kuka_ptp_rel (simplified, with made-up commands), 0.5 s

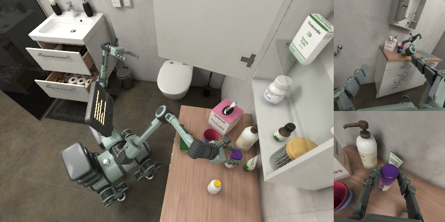R joints 118 -2 60 90 110 93 -59, 499 -616 1101, 71 -41 -58, -50 -87 0, 46. L joints 64 61 0 101 -50 78 9, 453 252 1143, 34 -94 -7, -83 -34 44, 116. Torso joints 147. Camera 109 -668 1860, 31 48 -82, 81 -59 -4

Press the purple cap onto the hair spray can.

R: PTP_REL {A1 -0.57, A2 -0.25, A3 0.36, A4 1.02, A5 0.30, A6 -0.14, A7 -0.59}
R: GRIP(71.2)
